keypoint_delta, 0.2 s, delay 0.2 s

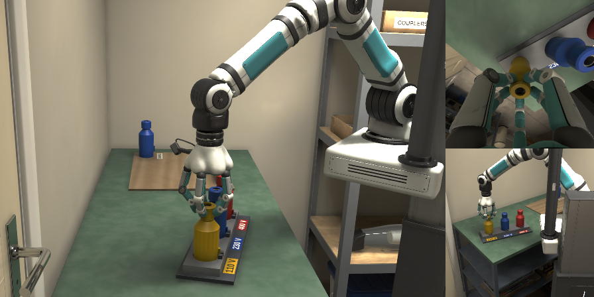R -17 428 1020, 0 100 0, 100 0 -1, 34, tips 0 -24 146, 24 -8 146, 15 21 147, -15 20 146, -23 -7 146. Base. Camera 581, 1 27 96, 100 -4 0

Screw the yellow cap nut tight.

R500500500529501530470500472t500512494i484506492m488486491r510485491l516505492 B500500500
